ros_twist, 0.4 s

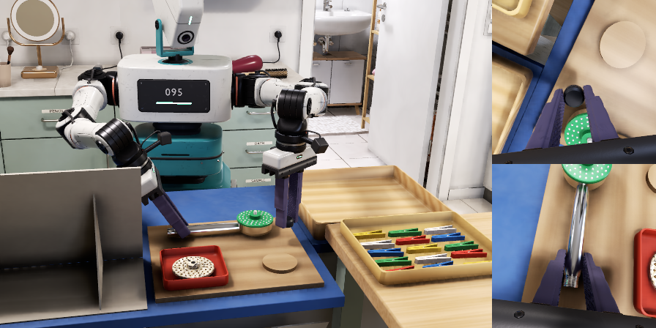R 595 50 35, -9 52 -85, 99 17 0, 25. L 616 281 68, 0 0 -100, 70 -72 0, 29. Base. Camera 1777 137 634, -93 4 -35, 4 100 2

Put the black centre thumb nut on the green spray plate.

right_twist: {linear: {x: 0.000, y: 0.000, z: 0.000}, angular: {x: 0.00, y: 0.00, z: 0.00}}
right_gripper: {position: 0.000}
left_twist: {linear: {x: -0.044, y: -0.057, z: 0.052}, angular: {x: 0.02, y: 0.00, z: 0.68}}
left_gripper: {position: 0.001}
cmd_vel: {linear: {x: 0.000, y: 0.000}, angular: {z: 0.000}}
